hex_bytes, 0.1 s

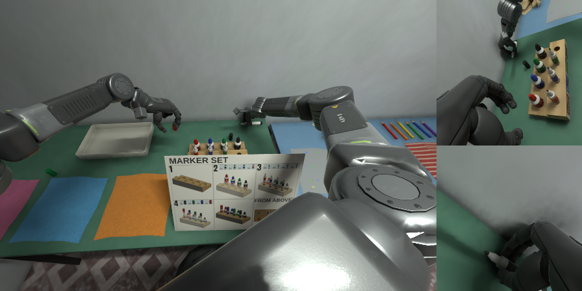R 157 660 670, 0 100 1, -10 -1 100, 14, tips 15 32 124, 24 61 125, 6 60 125, -11 43 56, -22 42 51. L -181 455 443, 0 100 -1, -79 0 -62, 30, tips 15 -24 124, 24 -70 126, 7 -69 126, -10 -40 66, -21 -39 59. Base. Head -30 52. Camera 678, 0 79 61, 100 0 0

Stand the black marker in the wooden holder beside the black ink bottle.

8008007E1800800800FFF800800800800800800800800800800800800800800800800800800800800800AE2800800800800800800800800800800800800800800800800800800800800
